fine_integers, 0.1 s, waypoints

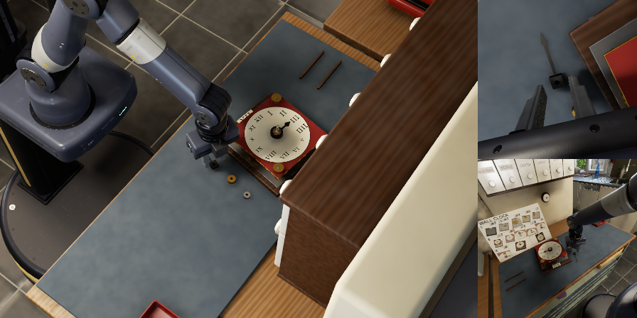R 477 79 46, 0 1 -100, 42 91 1, 32. Base. Camera 991 -561 1478, -28 41 -87, 81 59 1
47651,7868,4618,6720,30681,87,3166,0,0,0

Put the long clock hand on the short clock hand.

47597,7841,3816,6996,30607,93,3166,0,-1,3
